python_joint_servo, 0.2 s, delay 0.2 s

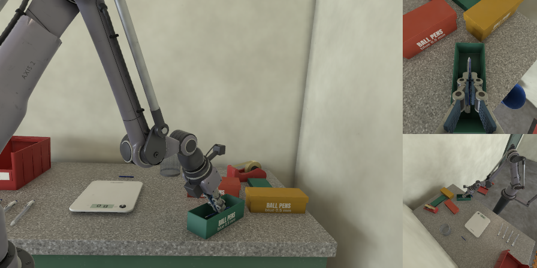R joints 49 31 158 3 53 -6, 344 -382 51, 43 -42 -80, -70 -71 0, 1. Camera -330 -278 371, 98 -7 -19, -6 -100 5
arm.servo_j([0.861, 0.548, 2.754, 0.060, 0.926, -0.100])
arm.gripper.move(0.001)

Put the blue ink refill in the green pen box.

arm.servo_j([0.862, 0.597, 2.799, 0.060, 0.931, -0.101])
arm.gripper.move(0.000)
